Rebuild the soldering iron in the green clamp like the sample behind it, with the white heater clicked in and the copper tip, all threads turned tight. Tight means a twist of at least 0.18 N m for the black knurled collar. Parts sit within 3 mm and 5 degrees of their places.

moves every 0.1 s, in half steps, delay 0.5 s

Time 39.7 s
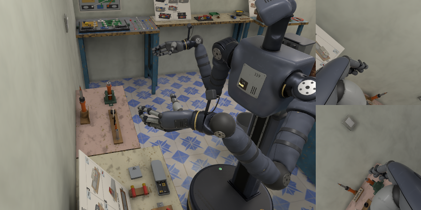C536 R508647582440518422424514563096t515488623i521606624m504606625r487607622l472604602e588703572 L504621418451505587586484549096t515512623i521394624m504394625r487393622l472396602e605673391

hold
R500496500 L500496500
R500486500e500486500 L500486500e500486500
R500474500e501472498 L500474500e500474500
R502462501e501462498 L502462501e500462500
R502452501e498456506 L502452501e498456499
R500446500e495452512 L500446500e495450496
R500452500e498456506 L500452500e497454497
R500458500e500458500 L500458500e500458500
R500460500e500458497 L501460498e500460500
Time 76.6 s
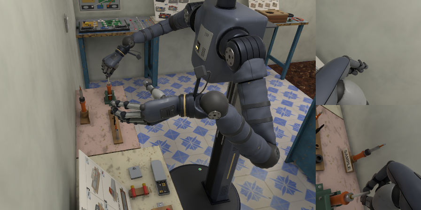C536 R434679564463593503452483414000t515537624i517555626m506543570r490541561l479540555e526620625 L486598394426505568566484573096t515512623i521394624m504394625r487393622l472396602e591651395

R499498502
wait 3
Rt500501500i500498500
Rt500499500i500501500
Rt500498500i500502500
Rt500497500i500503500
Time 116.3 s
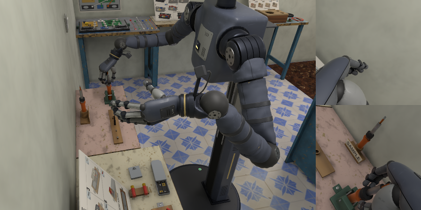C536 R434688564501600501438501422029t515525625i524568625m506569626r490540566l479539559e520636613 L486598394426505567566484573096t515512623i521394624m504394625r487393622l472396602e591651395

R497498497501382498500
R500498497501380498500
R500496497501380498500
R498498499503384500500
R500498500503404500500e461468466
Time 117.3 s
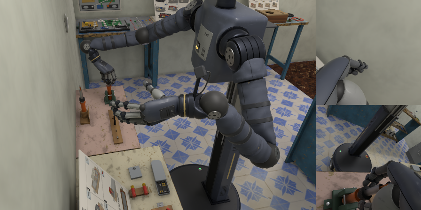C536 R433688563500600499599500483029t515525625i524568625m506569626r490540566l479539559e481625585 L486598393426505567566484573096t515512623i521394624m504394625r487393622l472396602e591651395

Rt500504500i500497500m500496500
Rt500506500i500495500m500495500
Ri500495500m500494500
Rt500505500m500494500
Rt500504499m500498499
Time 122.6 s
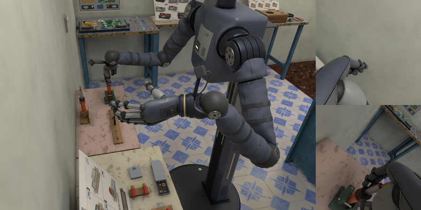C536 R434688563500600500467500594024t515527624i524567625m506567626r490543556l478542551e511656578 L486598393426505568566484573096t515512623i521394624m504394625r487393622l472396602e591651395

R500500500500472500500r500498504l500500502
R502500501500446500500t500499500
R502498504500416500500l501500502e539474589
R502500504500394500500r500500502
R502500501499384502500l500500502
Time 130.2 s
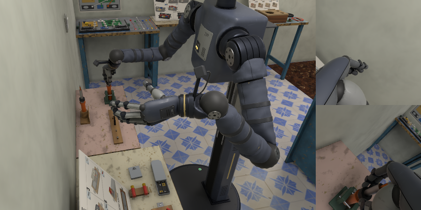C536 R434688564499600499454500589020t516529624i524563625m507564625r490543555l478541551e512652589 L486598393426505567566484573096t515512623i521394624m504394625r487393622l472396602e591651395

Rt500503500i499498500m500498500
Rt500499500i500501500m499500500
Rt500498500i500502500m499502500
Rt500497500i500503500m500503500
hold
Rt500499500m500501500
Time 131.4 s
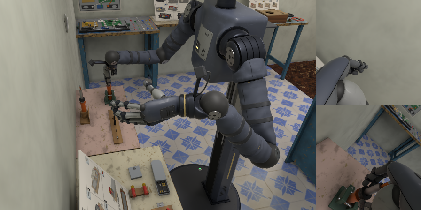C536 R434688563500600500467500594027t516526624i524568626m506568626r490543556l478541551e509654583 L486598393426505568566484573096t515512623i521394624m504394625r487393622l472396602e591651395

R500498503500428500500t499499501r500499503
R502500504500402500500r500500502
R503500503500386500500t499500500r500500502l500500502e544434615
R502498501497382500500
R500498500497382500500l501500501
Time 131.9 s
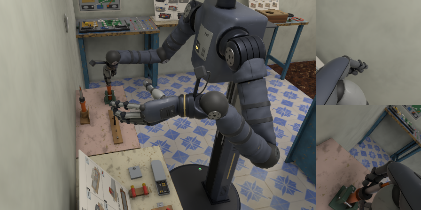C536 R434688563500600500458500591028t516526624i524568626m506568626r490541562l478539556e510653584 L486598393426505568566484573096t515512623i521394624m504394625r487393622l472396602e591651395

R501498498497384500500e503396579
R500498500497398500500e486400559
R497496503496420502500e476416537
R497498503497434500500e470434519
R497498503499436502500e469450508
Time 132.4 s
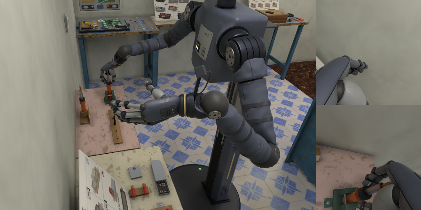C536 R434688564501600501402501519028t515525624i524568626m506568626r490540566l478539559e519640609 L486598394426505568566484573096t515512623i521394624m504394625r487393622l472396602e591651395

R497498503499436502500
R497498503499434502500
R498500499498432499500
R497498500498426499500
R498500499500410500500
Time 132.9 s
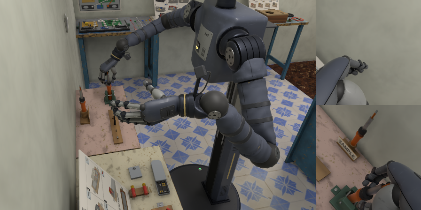C536 R434688564501600501419501442028t515525624i524568626m506569626r490540566l479539559e515617622 L486598394426505567566484573096t515512623i521394624m504394625r487393622l472396602e591651395

R498500499499396502500
R498500499500386500500e421522426
R498500499501382498500
R497498497501382498500
R498500499503382500500
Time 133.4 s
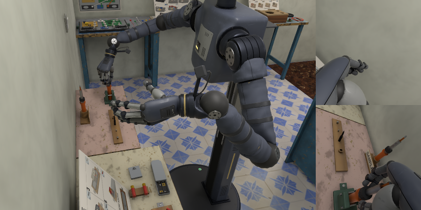C536 R434688564500600501471501404028t515525624i524568626m506569626r490540566l479539559e508618619 L486598394426505567566484573096t515512623i521394624m504394625r487393622l472396602e591651395

R500498500503382500500
R500498500503388500500e453480435
R499500502503410500500
R499500502503438500500
R500500503503468500500
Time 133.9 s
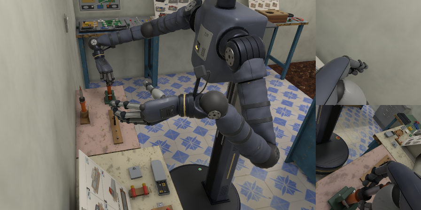C536 R433688563500600499569499427028t515525624i524568626m506569626r490540566l479539559e489623599 L486598394426505567566484573096t515512623i521394624m504394625r487393622l472396602e591651395

Re496492499
hold
hold
hold
Rt500505500i499494500m500494500
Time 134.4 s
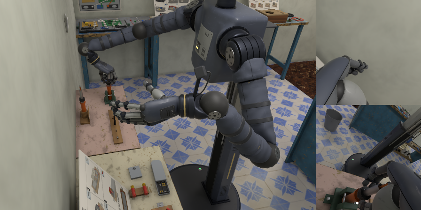C536 R433688563500600499600500499028t515525624i524568626m506569626r490540566l479539559e478620585 L486598393426505567566484573096t515512623i521394624m504394625r487393622l472396602e591651395

hold
Rt500505500i500494500m500494500
Rt501502499i500498499m500498499
Rt501507498i499496498m500497498r500500499l500500499
Rt501512497i499494498m500495497r500500497l500500497
Rt501513496i499493498m500494497
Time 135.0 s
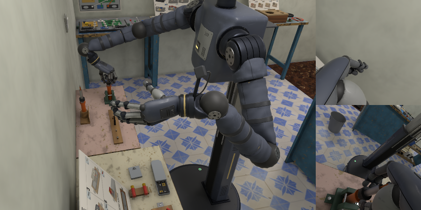C536 R433688564500600500600500500022t515528624i524565626m506565626r490540566l479539559e478619585 L486598393426505568566484573096t515512623i521394624m504394625r487393622l472396602e591651395

Rr500500497l501500497
R500500500500506500500t502512497i499493498m500493498r500500497l501501498
R500500500500528500500l500501498
R500500500500556500500r500500497l500500498
R500500500500588500500l500500498
R502502501500608500500r499501497l500501498
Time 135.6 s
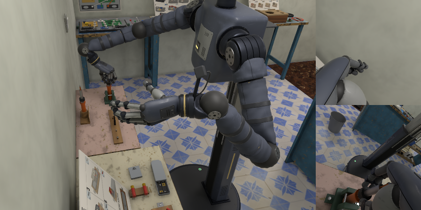C536 R433688564500600500600500500020t514529624i524564625m506564625r490540563l479539556e478619585 L486598393426505568566484573096t515512623i521394624m504394625r487393622l472396602e591651395

R500502503499616502500e558508582
R502500501499618502500
R503500503500618500500r500501499l500501499
R502502501499616502500
R502502501499614502500
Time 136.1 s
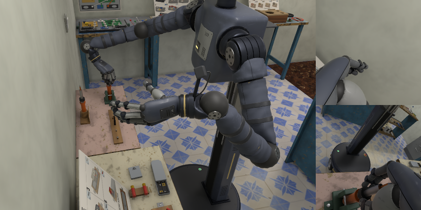C536 R433688563500600501588500452020t515529624i524564625m506564626r491540559l479540553e481620589 L486598393426505568566484573096t515512623i521394624m504394625r487393622l472396602e591651395

R503500503499606502500r500501499l500500499e566460565
R502500501499590502500
R502502501499574502500
R503502500499564502500
R503502500500562500500e519490514
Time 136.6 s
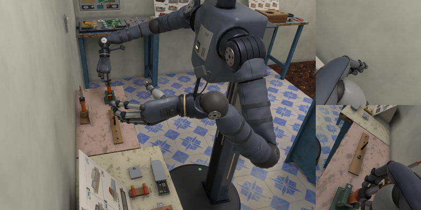C536 R433688564500600501489501401020t515529624i524564625m506564626r490542557l478542551e503620615 L486598393426505568566484573096t515512623i521394624m504394625r487393622l472396602e591651395

R504502498500562500500e523514507
R503502497500564500500e530538499
R503502497500564500500e532560488
R503502497500578500500e539596467
R501502498500600500500
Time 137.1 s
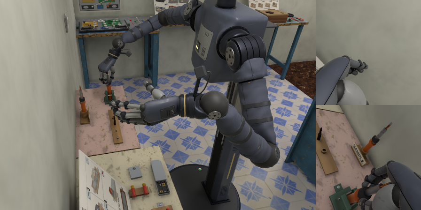C536 R434688564500600500431500427019t515530624i524564625m506564626r490542556l478542551e511612622 L486598393426505568566484573096t515512623i521394624m504394625r487393622l472396602e591651395

R501502498500616500500
R501502498500620500500t504511497m500493497
R500502497501620498500
R500500497501620498500
R500500497501604498500
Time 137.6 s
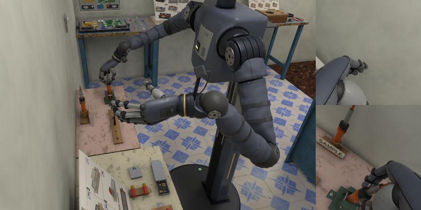C536 R434688564500600500401500484019t514530624i524564625m506564626r490542556l478542551e519625620 L486598394426505568566484573096t515512623i521394624m504394625r487393622l472396602e591651395

R501500496503580497500
R501500496503550497500
R500500497501522498500
hold
Rt501512497m499495498
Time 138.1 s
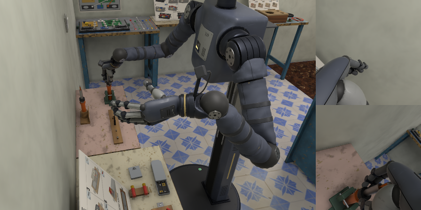C536 R434688564499600499440500580019t516529624i524564625m507563625r490542556l478542551e515650595 L486598394426505567566484573096t515512623i521394624m504394625r487393622l472396602e591651395

hold
hold
hold
R500500497
hold
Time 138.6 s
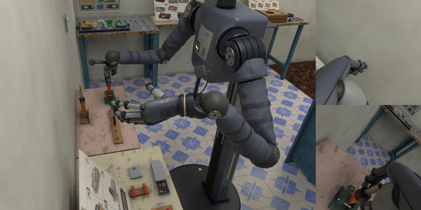C536 R434688564500600500467500594019t516529624i524564625m506563625r490542556l478542551e509654582 L486598394426505568566484573096t515512623i521394624m504394625r487393622l472396602e591651395

hold
Rt502510497
Rt501505499i499497499m500497499
Rt500499500i500501500m500501500
Rt500498500i500502500m500502500
Rt500497500i500502500m500503500
Rt500497500i500503500m500503500
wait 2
Rr500499502l500499501
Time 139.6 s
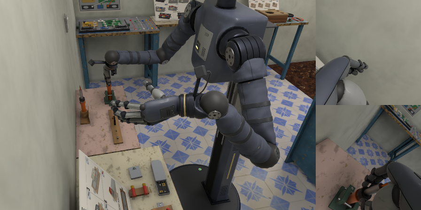C536 R434688563500600500467500594021t515529624i524565626m505565626r490542556l478542551e509654582 L486598394426505568566484573096t515512623i521394624m504394625r487393622l472396602e591651395

Rt500499500r500497503l501497503
Rm501500500r500498506l500499504
R500500500500484500500i499500500l500499503
R502500501500460500500r500500503l501500505
R502500501500430500500r500500502
R502500501500404500500r500500502l501500504e541458602
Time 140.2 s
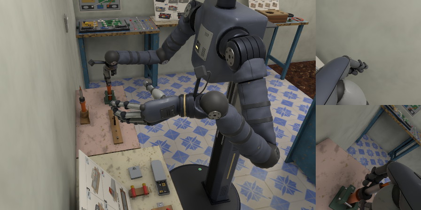C536 R434688563500600500467500594028t515526624i524569626m505569626r490541558l478540552e509654582 L486598393426505567566484573096t515512623i521394624m504394625r487393622l472396602e591651395

R502500501500388500500r500500502
R503500503498382499500r500500502
R502500501497382500500r500500502
R500498500497384500500e505394586
R500498500497398500500e485396563
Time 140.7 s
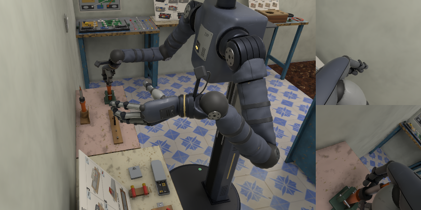C536 R433688563500600500434500576028t515525624i523569626m506569626r490540563l479539558e513652590 L486598393426505568566484573096t515512623i521394624m504394625r487393622l472396602e591651395

R499496502497418500500e476414540
R499498502497432500500e469428523
R497498503497436500500e470446511
R496498505499436502500
R497500503499434502500
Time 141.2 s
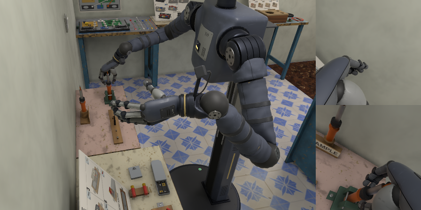C536 R434688563501600501402501479029t515525624i523569626m506569626r490540566l479539560e520631617 L486598394426505568566484573096t515512623i521394624m504394625r487393622l472396602e591651395

R499500502498434499500
R497498500498426499500
R498500499500410500500e453528459
R498500499499398502500
R498498499500388500500
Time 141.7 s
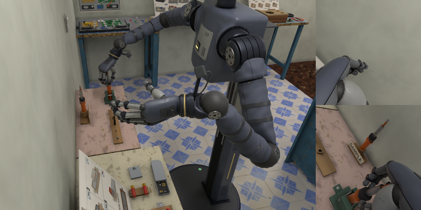C536 R434688564500600501434501425029t515525624i523569626m506569626r490540566l479540560e513615622 L486598393426505567566484573096t515512623i521394624m504394625r487393622l472396602e591651395

R498500499500382500500
R498500499501382498500
R498500499503382500500
R498498499503380500500e434482417
R500498500503386500500
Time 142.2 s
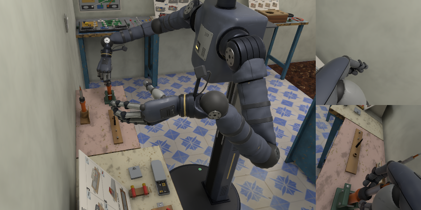C536 R434688564499600500508500400029t515525624i523569626m506569626r490540566l479540560e503621613 L486598394426505567566484573096t515512623i521394624m504394625r487393622l472396602e591651395

R499498502503408500500
R500500503504436501500e480488477
R500502503504466501500
R500502503503488500500
hold
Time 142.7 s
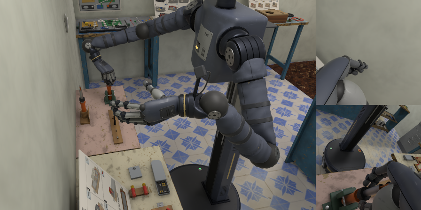C536 R433688563500600498592500461029t515525624i523569626m506569626r490540566l479540560e483622591 L486598393426505567566484573096t515512623i521394624m504394625r487393622l472396602e591651395

hold
hold
hold
R499498502
hold
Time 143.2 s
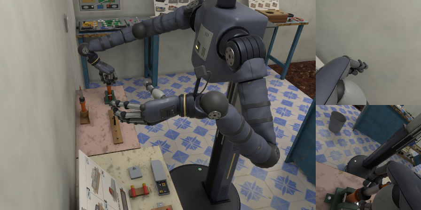C536 R433688563500600500600500501029t515525624i523569626m506569626r490540566l479540560e478620585 L486598394426505567566484573096t515512623i521394624m504394625r487393622l472396602e591651395

hold
R502500501i500499500m500498500
Rt500504501i500494500m500494500
hold
Rt500504500i500494500m500494500
Ri500498499m500498499
Rt501514496i499493498m500493497r500501498l500500499
Rt503524491i498489496m499488494r500500497l500500497
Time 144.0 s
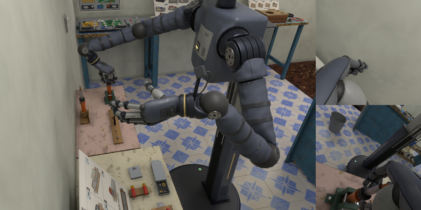C536 R433688564500600500600500501028t515525624i523568626m506568626r490540566l479540560e478619585 L486598393426505568566484573096t515512623i521394624m504394625r487393622l472396602e591651395

Rt504530488i498485495m499485493r500500497
Rr500500497l501500497
Rt504528489i498484494r500500497
Rr500500497l501500498
R502500501500514500500r500500497l500500498
R500500503500536500500
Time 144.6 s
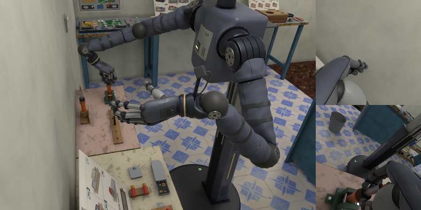C536 R433688563500600500600500501018t514530624i524564625m506563625r490540564l479540558e478620585 L486598393426505568566484573096t515512623i521394624m504394625r487393622l472396602e591651395

R500500503500564500500i497485495r500501497l500500498
R502500501499590502500e530508547
R502500501499606502500
R502500501500610500500t506528489r499501499l500501499
R502500501500610500500e567504582
